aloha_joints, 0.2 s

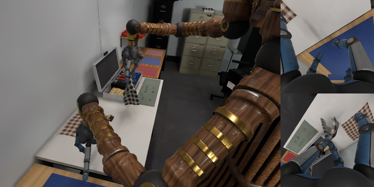R joints 62 75 -88 117 77 -98 55, 600 -295 1164, 0 0 -100, 100 -1 0, 0, tips 0 -5 181, 115 0 177, 2 13 182, -115 0 177. L joints 50 53 -90 99 53 -95 59, 652 205 965, 0 0 -100, -98 -20 0, 50, tips 0 35 179, 146 0 157, 0 -34 179, -143 0 160. Torso joints 534. Base. Camera 363 699 1640, 14 -84 -53, -98 -20 6
[0.870, 0.922, -1.579, 1.721, 0.919, -1.651, 1.031, 0.25, 0.000, 0.035, 0.179, 0.146, 0.000, 0.157, 0.000, -0.034, 0.179, -0.143, 0.000, 0.160, 1.080, 1.317, -1.542, 2.048, 1.348, -1.709, 0.956, 0.00, 0.000, -0.005, 0.181, 0.115, 0.000, 0.177, 0.002, 0.013, 0.182, -0.115, 0.000, 0.177, 0.534, 0.000, 0.000, 0.000]

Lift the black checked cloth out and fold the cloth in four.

[0.870, 0.922, -1.579, 1.721, 0.919, -1.651, 1.031, 0.25, 0.000, 0.035, 0.179, 0.146, 0.000, 0.157, 0.000, -0.034, 0.179, -0.147, 0.000, 0.156, 1.080, 1.317, -1.542, 2.048, 1.349, -1.709, 0.956, 0.00, 0.000, 0.021, 0.166, 0.115, 0.000, 0.177, 0.000, -0.025, 0.156, -0.116, 0.000, 0.176, 0.534, 0.000, 0.000, 0.000]
